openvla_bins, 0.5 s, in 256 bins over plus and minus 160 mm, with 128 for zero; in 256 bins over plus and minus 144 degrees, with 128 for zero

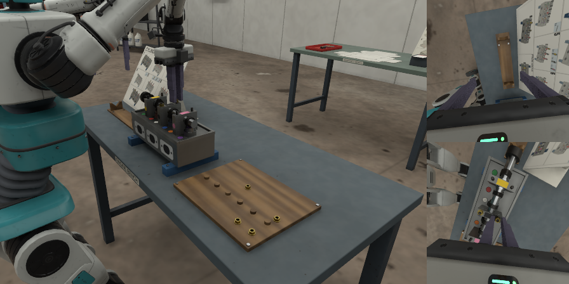R -124 -148 1057, -1 90 43, 63 -33 70, 19. L -412 -293 1276, -1 90 43, 80 -25 54, 128. Base. Camera 504, 1 -90 -43

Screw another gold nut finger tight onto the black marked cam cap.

128 128 128 128 84 107 38 128 128 128 128 128 128 255 128 128 128
